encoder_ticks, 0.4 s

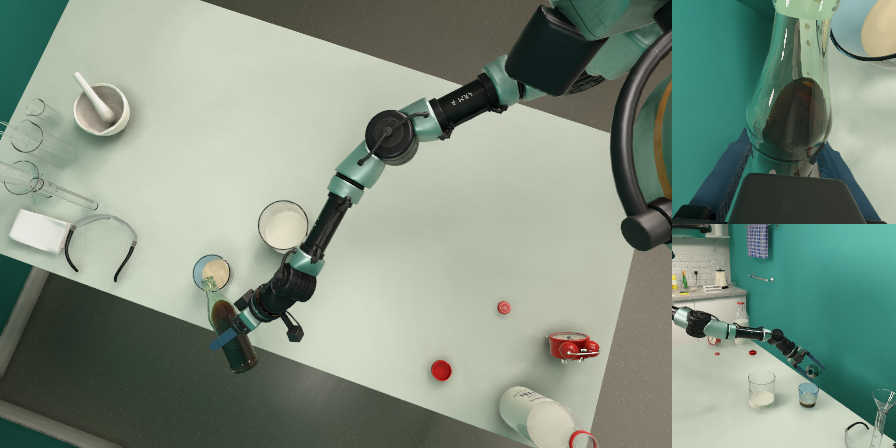R joints 12 72 -91 45 41 -36 128, 783 138 76, 75 10 -65, -60 -29 -74, 59. Torso joints 637. Camera 550 170 1043, -7 -15 -99, -90 43 0
2180,2862,1013,2557,2515,1641,3499,59,637

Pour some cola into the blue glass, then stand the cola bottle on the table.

2193,2869,985,2684,2417,1521,3572,49,637
